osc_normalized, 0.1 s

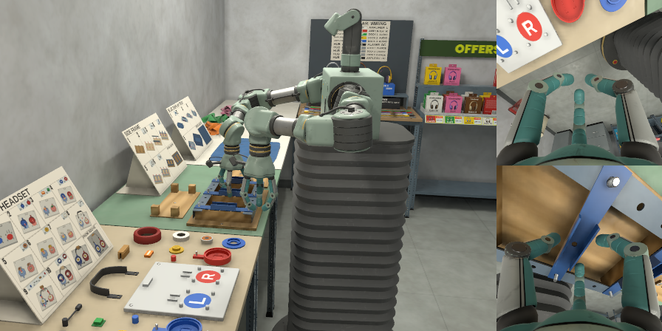R 433 -64 59, -1 0 -100, -12 -99 0, 61, tips 0 -41 147, 32 19 146, -33 20 147. L 315 411 187, 0 0 -100, 0 -100 0, 21, tips 0 19 146, 16 -9 147, -16 -9 147. Base. Camera 276 1729 702, 5 -96 -29, -100 -6 1

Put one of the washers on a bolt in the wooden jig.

[-0.002, -0.011, 0.066, -0.001, 0.001, -0.007, 0.15, 0.000, 0.010, 0.001, -0.012, -0.007, -0.001, 0.010, -0.011, -0.001, 0.000, 0.000, 0.000, 0.000, 0.000, 0.000, 0.70, 0.000, 0.000, 0.000, 0.000, 0.000, 0.000, 0.000, 0.000, 0.000, 0.000, 0.000, 0.000]
